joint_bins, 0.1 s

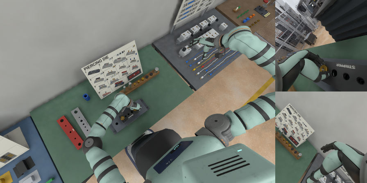R joints 43 127 -29 111 135 -67 33, 375 -442 1303, 0 0 -100, 100 0 0, 81, tips 13 -10 103, 20 89 104, 5 90 105. L joints 69 21 -79 75 129 -74 -54, 376 -56 931, 0 0 -100, 64 76 0, 18, tips 16 -22 104, 21 -52 106, 5 -54 106. Torso joints 357. Base. Camera 243 118 1844, 24 -28 -93, -61 -79 8

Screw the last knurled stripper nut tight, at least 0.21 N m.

128 128 129 128 128 128 129 255 128 128 128 128 128 128 128 128 128 129 123 129 119 135 114 118 9 127 128 128 128 128 128 128 128 128 128 128 128 128
